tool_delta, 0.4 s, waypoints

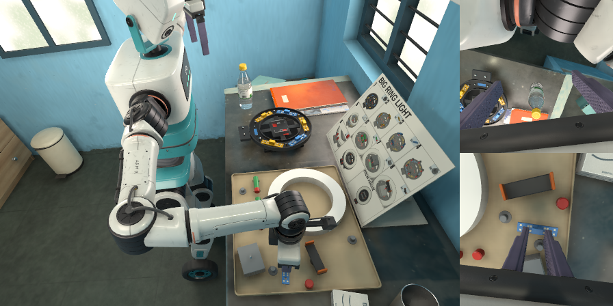R 67 738 301, 0 100 1, -14 1 -99, 28. L -170 447 1037, 0 100 0, -41 0 91, 128. Base. Camera 789, -8 71 70, 99 11 0

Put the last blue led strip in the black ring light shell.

R500502524499501500500 L500500500 B500500500
